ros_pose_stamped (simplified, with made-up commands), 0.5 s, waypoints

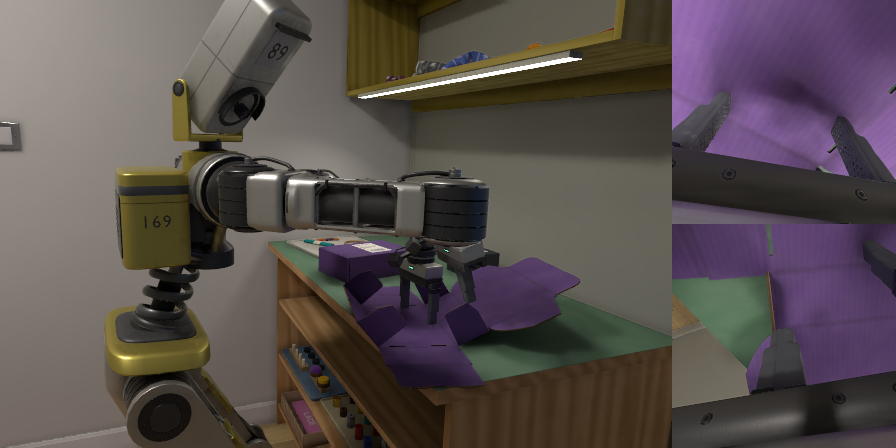R 491 -228 105, 30 -5 -95, 21 98 1, 0. L 498 -57 15, 0 0 -100, 3 100 0, 100. Base. Camera -158 -912 400, 45 88 -17, 89 -45 2
right_pose: {position: {x: 0.4908, y: -0.2282, z: 0.1054}, orientation: {x: 0.107, y: 0.982, z: -0.010, w: 0.155}}
right_gripper: {position: 0.0000}
left_pose: {position: {x: 0.4982, y: -0.0570, z: 0.0148}, orientation: {x: 0.016, y: 1.000, z: 0.000, w: 0.000}}
left_gripper: {position: 0.0999}
base: {forward: 0.0000, left: 0.0000, turn_left: 0.000}

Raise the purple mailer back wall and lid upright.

right_pose: {position: {x: 0.4566, y: -0.2241, z: 0.0442}, orientation: {x: 0.182, y: 0.982, z: -0.010, w: 0.056}}
right_gripper: {position: 0.0004}
left_pose: {position: {x: 0.5002, y: -0.0556, z: 0.0029}, orientation: {x: 0.004, y: 1.000, z: 0.000, w: 0.001}}
left_gripper: {position: 0.1000}
